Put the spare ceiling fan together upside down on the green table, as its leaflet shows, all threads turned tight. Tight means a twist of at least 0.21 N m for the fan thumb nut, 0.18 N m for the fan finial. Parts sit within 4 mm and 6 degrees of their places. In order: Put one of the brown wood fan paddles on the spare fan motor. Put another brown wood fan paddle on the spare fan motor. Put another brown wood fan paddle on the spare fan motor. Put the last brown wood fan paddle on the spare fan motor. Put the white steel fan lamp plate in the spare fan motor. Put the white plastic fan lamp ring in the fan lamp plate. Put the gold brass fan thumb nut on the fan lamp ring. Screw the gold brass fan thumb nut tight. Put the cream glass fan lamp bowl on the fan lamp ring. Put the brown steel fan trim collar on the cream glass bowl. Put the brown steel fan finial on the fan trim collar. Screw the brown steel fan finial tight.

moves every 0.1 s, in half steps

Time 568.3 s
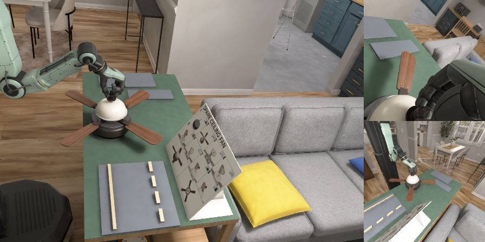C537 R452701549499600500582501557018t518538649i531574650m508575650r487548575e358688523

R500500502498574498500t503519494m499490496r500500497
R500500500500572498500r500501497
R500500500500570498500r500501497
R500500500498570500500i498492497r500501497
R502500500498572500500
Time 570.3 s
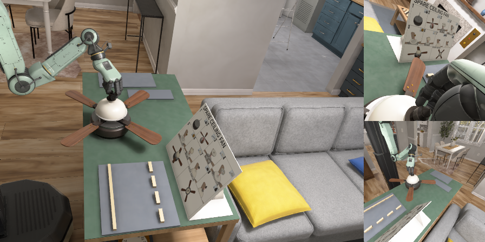C537 R452701549500600499580500440023t520535648i531577650m507577650r487551568e361688529

R498500500500434500500t500493500i500506500r500499506
R498500498502424500500t500496500i500503500m501504500r500499506
R498500498502424500500r500499507
R500498500502428498500r500499506
R502500500502428498500r500499504
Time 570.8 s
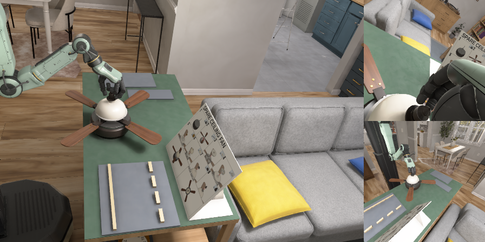C537 R452701549499600499600501503035t520529648i531582650m508583650r487549577e352689524

R500500500500428500500r500499502
R500500500500428500500
R500498500502428500500
R500500498502426500500
R502500498502422500500
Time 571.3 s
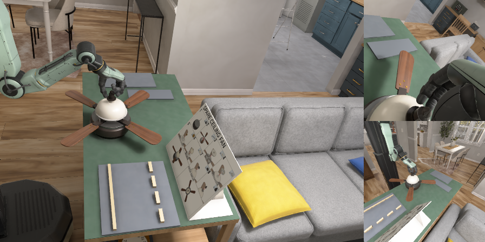C537 R452701549500600499575500566035t520529648i531582650m508583650r487548579e359688523

R502500500500416502500
R500500500500418502500
R500498500502446502500
hold
hold
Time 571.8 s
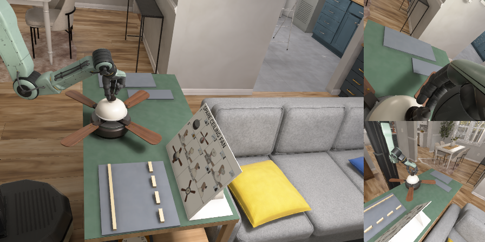C537 R452701549500600500529500596035t520529648i531582650m508583650r487548579e373686522

R498500500
hold
hold
Rt500503500i500497500m500496500
R500500500500502500500t500504500i500496500m500494500
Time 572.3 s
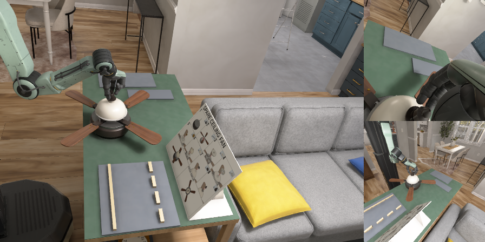C537 R452701549500600500529500596034t520529648i531582650m508583650r487548579e373686522

Rt500504500i500496500m500494500
R500500502500502500500t500504500i500495500m500494499
R500500500500504500500t500503500i500496500m500494499
R500500500500506500500t500503500i500495500m500495500
R500500500500508500500t500499500i500495500m499500500
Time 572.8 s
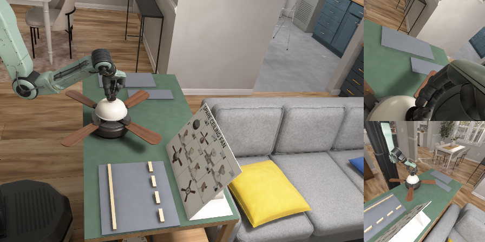C537 R452701549500600500532500595021t520535649i531575650m509575650r487548579e373686522

R500500500500516500500i500495500
R500500500500546500500t500503500i499499500m500497499
R500500500498574500500t501510498i499497498m500493498r500500498
R498500500498582498500t501515496i498495497m500492497r500500496
R498500500500580498500t501516495i499493497m500491496
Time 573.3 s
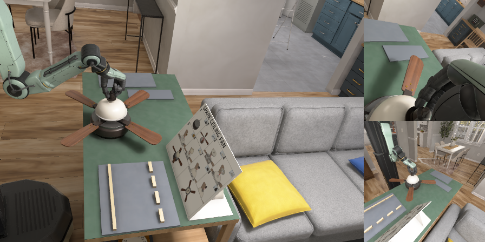C537 R452701549499600499573501569019t520536648i531573649m508574650r487548577e361688523

R500498500500576498500t502517495i498492497m500490496r500500496
R500498502498572498500r500500497
R500498502498572498500r500500497
R500498502500570498500i499492498r500501497
R500498502500572498500
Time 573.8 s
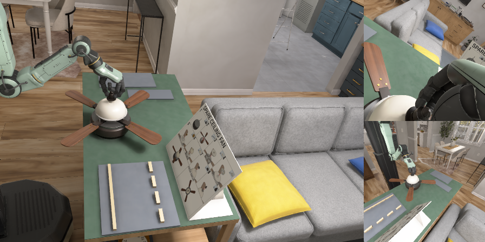C537 R452701549500600500600500505018t520536648i530573649m509573650r487549572e352689523

R502498500500572500500r500501497
R502498500498574500500
R502498502498580500500t501516495r500501498
R502498502500580500500
R502498502500552502500m499491496r500502499
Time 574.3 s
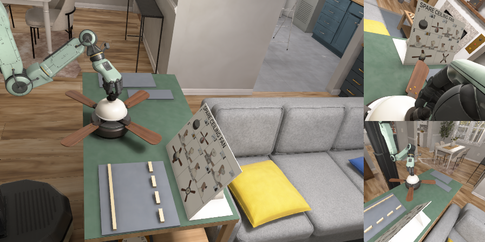C537 R452701549501600500578499437018t520536648i531572650m509573650r487550569e361688529

R502498502500520502500
hold
hold
R500498500500496500500t501513497i499494498m500492497
Rt500505499i500498499m500497499
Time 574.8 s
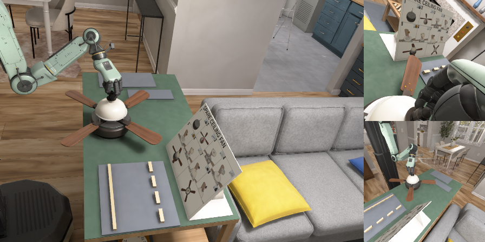C537 R452701549500600500573500431018t519536648i531572650m508573650r487552568e363687531

R500498500500496500500t500499500i500501500m500501500
R500498502500494502500
R500500502500488500500i500501500m500501500
R500500500500476500500t500499500i500501500m500501500
R500500500500452500500t500497500i500503500m500502500
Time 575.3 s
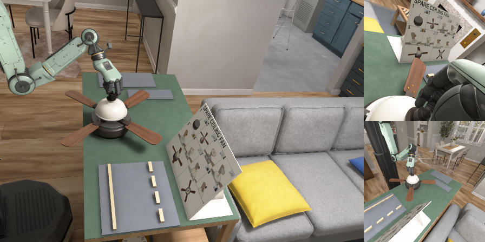C537 R452701549500600500580500440022t519534648i531574650m508575650r487552568e361688529

R500500500500432500500t500493500i500508500m500508499r500499503
R498500498500424500500t500495500m500509499r500497507
R498500498500426500500t500498500m500505500r500497508
R498500500502428498500t500501500r500499506
R500500500502428500500i500501500r500500505
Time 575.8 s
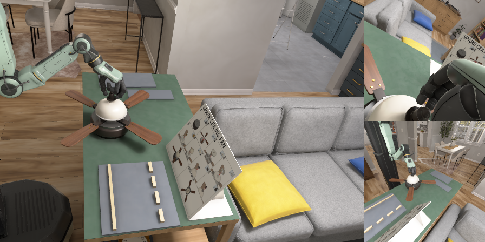C537 R452701549500600499600500504035t519529648i531582650m508584650r487549576e352689524

R500500500500428500500m500499500r500500503
R500500498500428500500
R500500498502428500500
R500500498502426500500r500500501
R500500500502422502500
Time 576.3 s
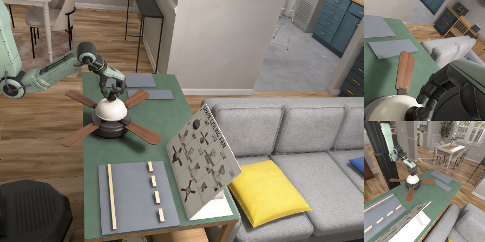C537 R452701549501600499574500567034t519529648i531583650m508583650r487549579e360688523

R500502500500416502500
R500500498500420502500
R500498498502450502500
hold
hold
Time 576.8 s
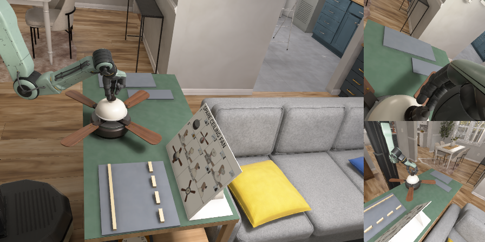C537 R453701549500600500528500596034t519529648i531583650m508583650r487549580e374686521

hold
hold
Rt500502500i500499500m500498500
R502502500500502500500t500504500i500496500m500495500
Rt500504500m500495500
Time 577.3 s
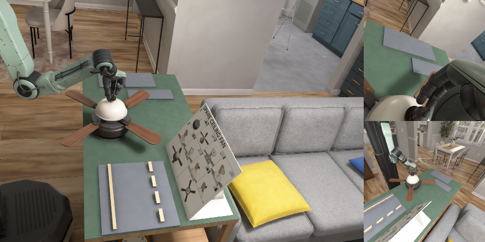C537 R452701549500600500529500596032t519530648i531582650m508582650r487549580e374686522

R498500500500502500500t500504500i500496500m500495500
R498498500500504500500t500504500i500496500m500495500
R500500500500506500500i500496500m500495500
R500500500500508500500t500499500i500495500m500499500
R500500500500516500500i500495500
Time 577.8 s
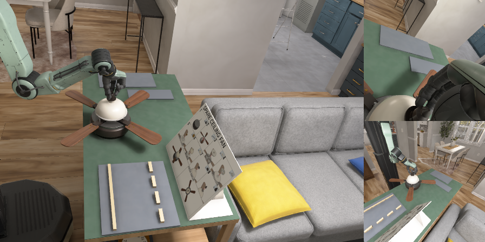C537 R452701549500600500534500594022t519534649i531575650m508575650r487549580e372686522

R500500500500546500500t500504499i499499500m500497499
R500500500498574500500t501511498i499497499m500494498r500500497
R498500500498582500500t502515496i498495497m500492497r500500496
R498500500500580498500t502516496i499493497
R498500500500576498500t503516495i499492497m499492496r500500497
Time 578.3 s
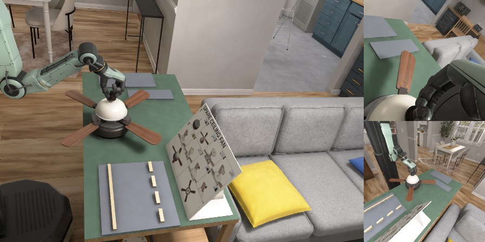C537 R452701549499600500582501557018t519537648i531574649m508573650r487549576e358688523

R500498500498572498500r500500497
R500498502498572498500r500500497
R500498502500572498500m500492497r500500497
R500498500500572498500r500501497
R500498500498572500500
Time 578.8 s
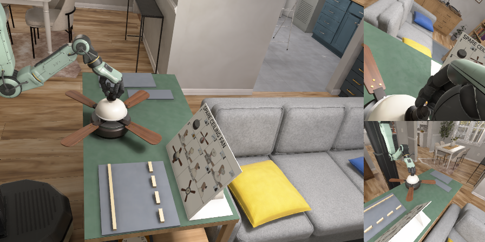C537 R452701549500600500600500491017t519537648i531574649m508573649r487549572e352689524

R500498502498574500500r500501497
R502498500500578500500
R502498500500580500500
R500498500498552500500r499501498
R502498500498518502500
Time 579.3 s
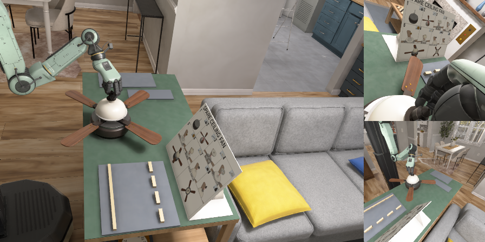C537 R452701549501600500575499433017t519537648i531574649m508573649r487550569e362688530

hold
R500498500
Rt502513497i499494499m500494498r500501500
R500498500500498500500t501505499i499498499m500498499r500501500
R500498500500496500500t500499500i500500499m500500499r500499500
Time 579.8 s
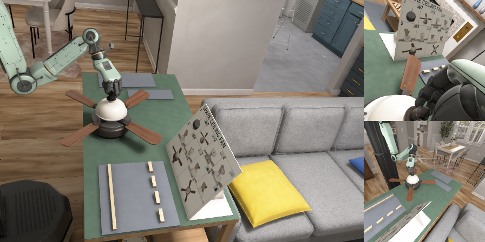C537 R452701549500600499572499431018t519536648i531574650m508573650r486552567e362687530

R500498500500496500500i500501500m500501500r500499500
R500500500500494500500t500499500
R500500500500488500500i500501500m500501500
R500500500500478500500t500498500i500502500m500503500
R500500500500456500500t500494500i500506500m500508500r500499503
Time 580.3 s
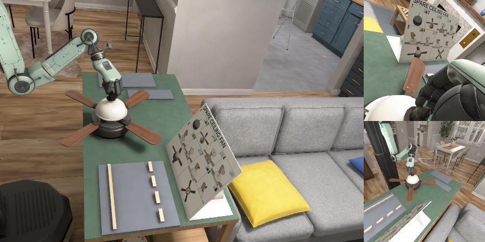C537 R452701549500600499578499437022t519534648i531576649m508575650r486551567e360688529

R500500500502434502500t500493500m500508500r501499506
R500500498502424500500t501497500i499504500r501498509
R498500498500424498500t501500500r500498508
R498500500500428498500i500501500r500499506
R500500500502428500500
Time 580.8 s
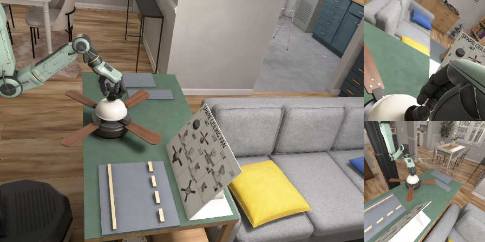C537 R452701549500600499600500496035t519529648i531582650m508583650r486548577e352689523

R500500500502428500500
R502500500500428500500r500500501
R500500500500428500500
R500500500502426500500
R500500500502422502500
